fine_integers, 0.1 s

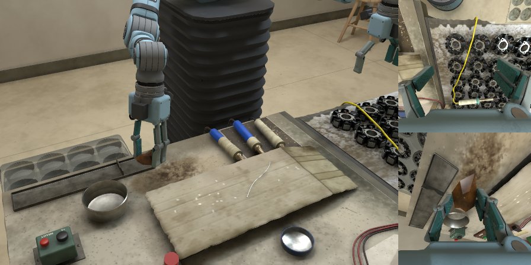R 501 -437 77, 17 -17 -97, 82 57 5, 49. L 553 212 186, 0 0 -100, 0 100 0, 120. Camera 1188 -651 627, -73 37 -57, 45 89 0
50076,-43707,7740,13530,25766,-996,4854,55348,21164,18568,-3,-31406,1,11999

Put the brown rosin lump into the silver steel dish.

51638,-47975,8411,11321,25307,-1587,3756,55323,21174,18573,-2,-31413,-8,12000
